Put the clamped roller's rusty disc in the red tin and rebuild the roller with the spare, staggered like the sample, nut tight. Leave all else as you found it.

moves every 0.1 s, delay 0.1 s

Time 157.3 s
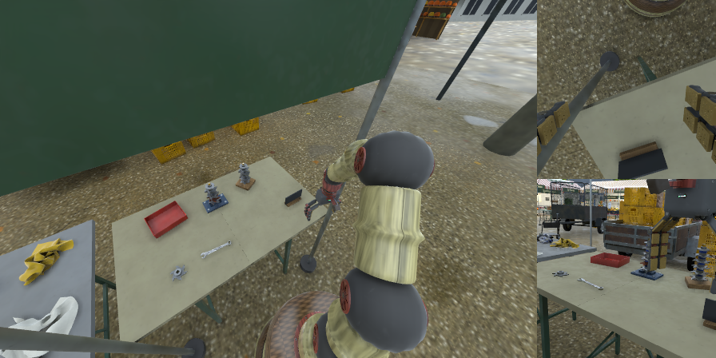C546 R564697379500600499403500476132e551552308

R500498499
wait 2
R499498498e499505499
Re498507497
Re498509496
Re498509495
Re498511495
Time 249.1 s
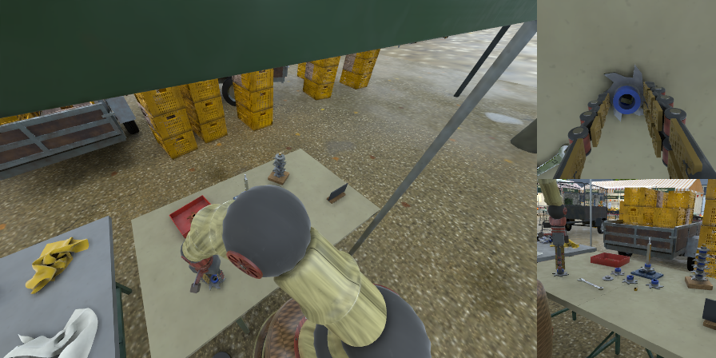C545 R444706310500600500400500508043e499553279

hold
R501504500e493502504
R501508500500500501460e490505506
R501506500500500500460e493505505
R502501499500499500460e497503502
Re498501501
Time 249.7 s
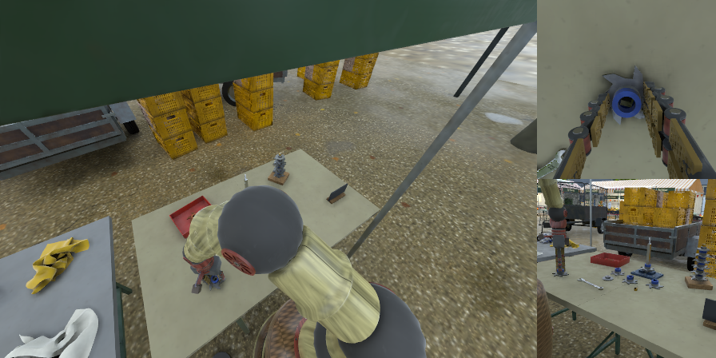C545 R444709310500600500400500508043e497554280

hold
R501498500500501500460
hold
hold
R501499499
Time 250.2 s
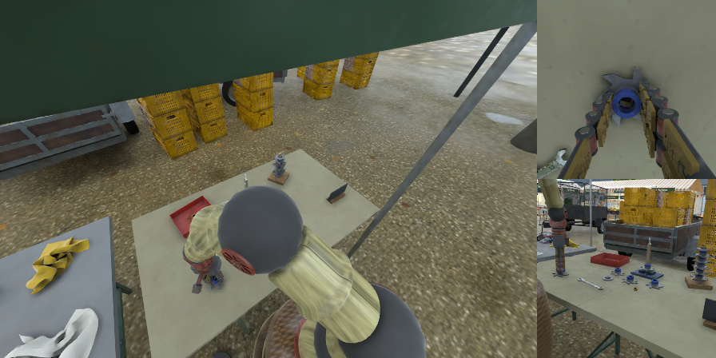C545 R444709310500600500400500508033e497554281

hold
hold
hold
R501487499
R501474499501499500500
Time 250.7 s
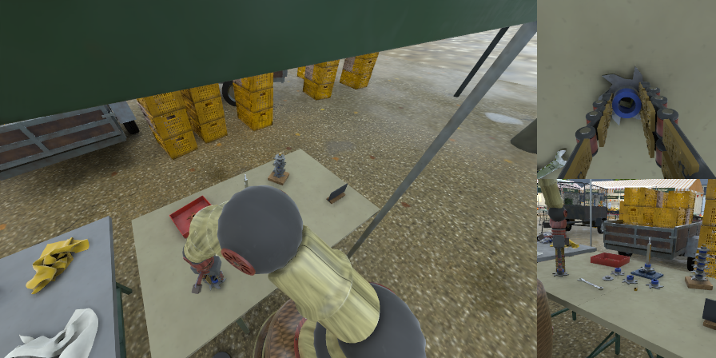C545 R444709309500600500400500508032e498554280

R501458500501497501500
R502449501500494500500
R502444505499491500500
R502444509499490499500
R504446514500489499500
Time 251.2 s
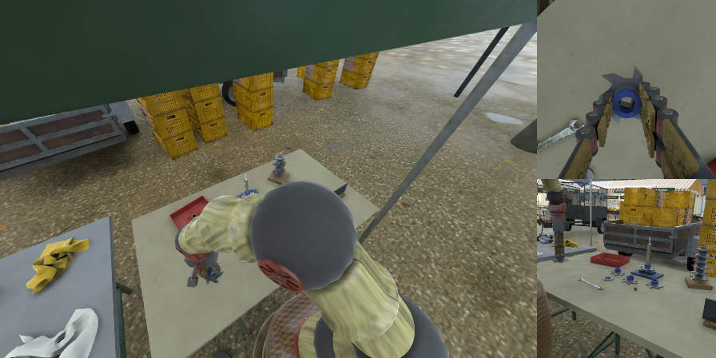C545 R444685311499600500400499497032e513543273

R505447520500488499500
R507451526500488500500
R508455533501488500500
R511462539501487499500
R511468544501487499500
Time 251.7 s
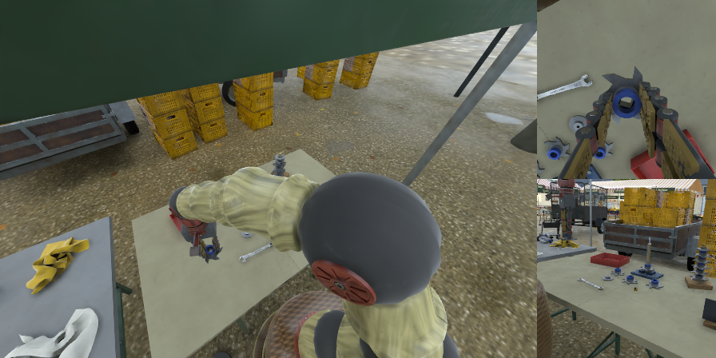C545 R447659325499600500403499475032e521539271

R512475548501488500500
R513481551501489500500
R513488552501489500500
R513493553501490499500
R514496553501490499500
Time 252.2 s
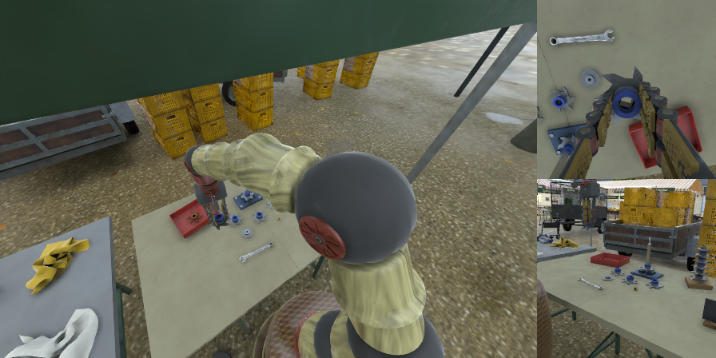C545 R453649352499600499411499454032e518540282

R514497553501490500500
R514498553501491500500
R514498553502491500500
R513499552502491500500
R513499552501491500500
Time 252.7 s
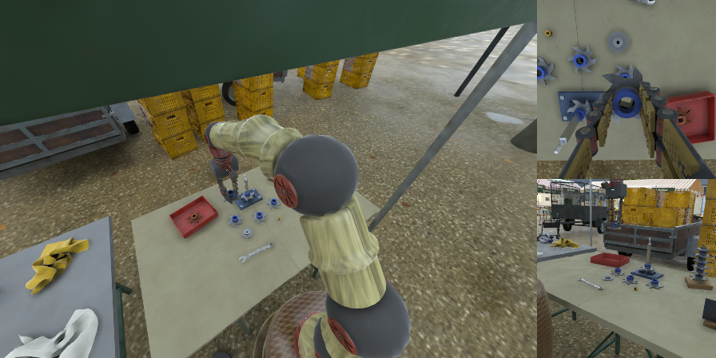C546 R460649380500600499421499439032e514547299

R513499553501491500500
R514499553501491500500
R513499550502491500500
R512502545502492500500
R509507535501492500500
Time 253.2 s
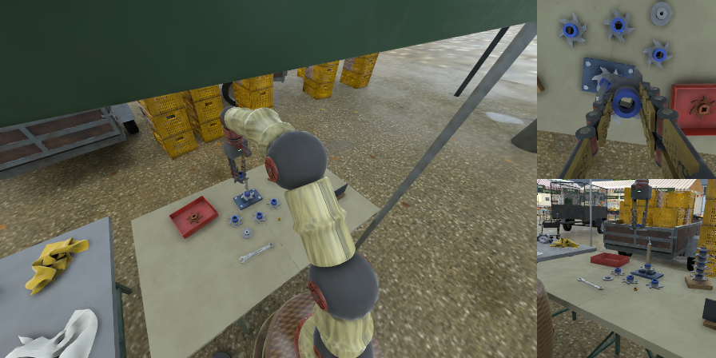C546 R467649408500600499432500426032e512558318

R507512526501493500500
R504512514501495500500
R503510504
R502505499501499501500
hold
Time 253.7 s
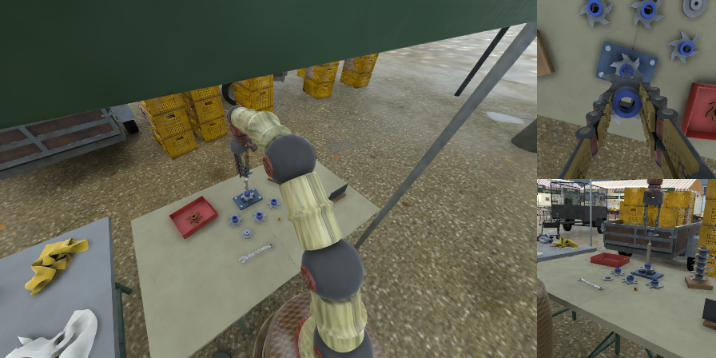C546 R469656418500600500439500420032e511563324

hold
R501498500
hold
hold
R501504499
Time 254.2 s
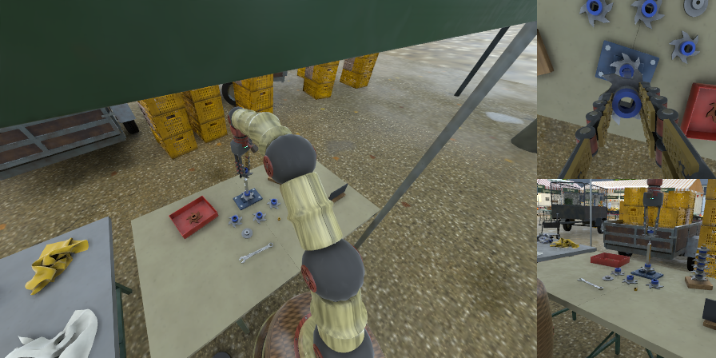C546 R469656418499600500440500420032e511563324

R501512498500499500500
R501518498
R501519499
R502517499
R502514499
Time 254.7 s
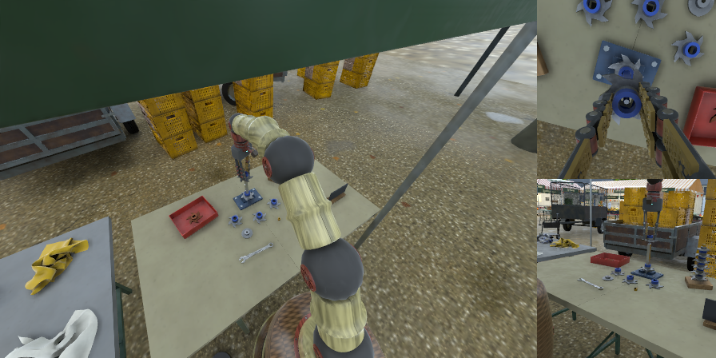C546 R469665418500600500440500420032e510566326

R501515499
R502519499
R501527499
R501532499
R501533499
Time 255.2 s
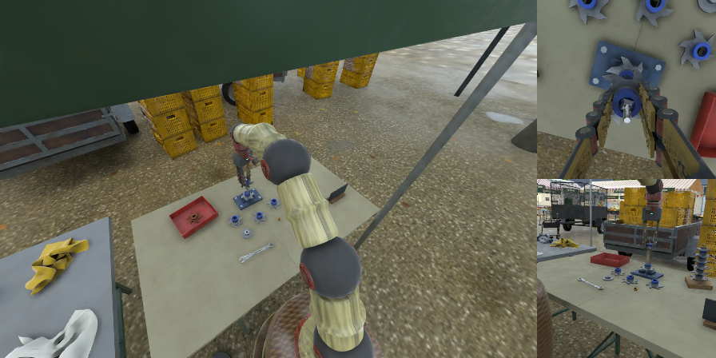C546 R469677418500600500440500420032e509570329

R502530499
R502524499
R501518499
R501511499
R501507499500500500511
